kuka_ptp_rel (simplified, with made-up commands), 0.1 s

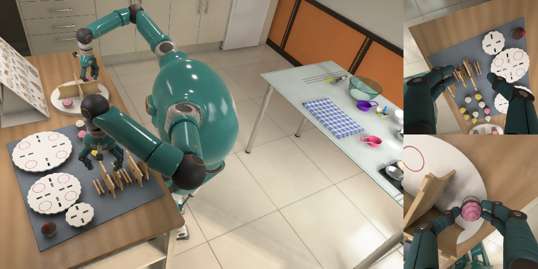R joints 100 94 -77 114 -81 81 -17, 451 -341 58, 1 0 -100, -50 -87 -1, 36, tips 0 -27 145, 12 26 146, -12 27 147. L joints 120 113 -70 123 -62 104 40, 340 377 221, 0 1 -100, 100 0 0, 59, tips 0 39 146, 12 -38 146, -12 -38 146. Torso joints 414. Base. Camera 244 1020 981, -22 -69 -69, -97 18 13

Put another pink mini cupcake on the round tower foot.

R: PTP_REL {A1 -0.30, A2 -0.10, A3 -0.09, A4 0.02, A5 -0.25, A6 -0.32, A7 0.06}
R: GRIP(21.4)
L: GRIP(59.8)
